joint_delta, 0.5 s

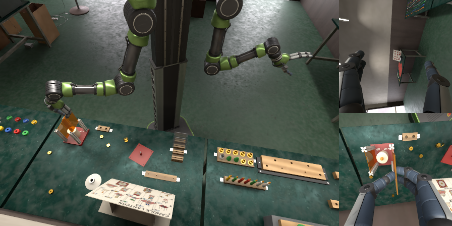R joints 93 14 93 -16 -76 -153, 29 -731 294, 5 8 -100, 51 86 9, 0, tips 0 -7 145, 12 8 146, -12 7 146. L joints 59 -5 132 -1 -85 0, 339 663 513, 49 86 -14, -7 -12 -99, 126, tips 0 75 145, 12 -74 147, -12 -74 147. Torso joints 833. Base. Camera 818 -401 1176, -53 24 -81, 38 92 3

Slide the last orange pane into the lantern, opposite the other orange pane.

R499488386485626540500t500518491i500484492m500484492 B500500500
